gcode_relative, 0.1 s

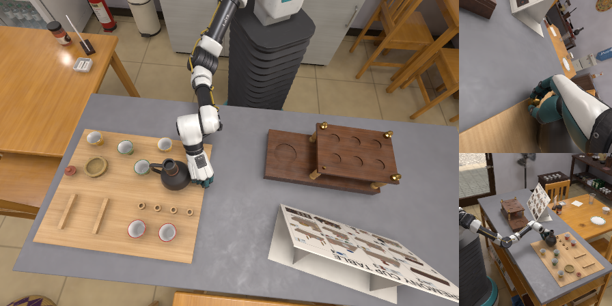R 536 -583 27, 3 -22 -97, 99 11 0, 13, tips 16 35 123, 23 64 125, 5 62 125, -10 40 61, -21 40 55. Base. Camera 783 -604 791, -36 19 -91, 41 91 3

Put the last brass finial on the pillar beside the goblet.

G91 G1 X6.8 Y14.8 Z10.4 A0.0 B0.0 C0.0 S0.0
